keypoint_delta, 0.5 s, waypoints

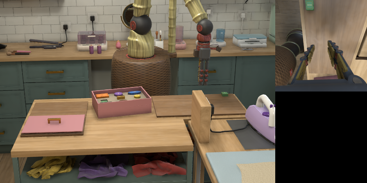R 327 707 2138, -2 100 0, 14 0 -99, 46. Camera 829, 0 34 94, 100 1 0

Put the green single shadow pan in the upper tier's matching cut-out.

R615517548504499501503500501
